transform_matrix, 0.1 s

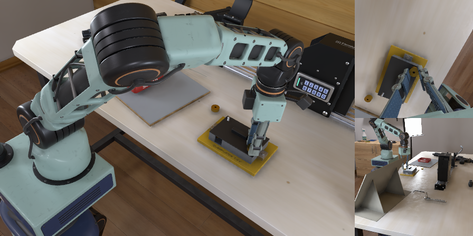R 380 -327 74, 0 0 -100, -78 -62 0, 24. Base. Camera -205 -543 697, 57 46 -68, 65 -76 4
matrix: 0.623 -0.782 0.002 0.380 -0.782 -0.623 0.004 -0.327 -0.002 -0.004 -1.000 0.074; gripper: 0.024
base: 0.000 0.000 0.000

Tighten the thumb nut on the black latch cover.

matrix: 0.576 -0.817 0.002 0.380 -0.817 -0.576 0.004 -0.327 -0.002 -0.004 -1.000 0.073; gripper: 0.000
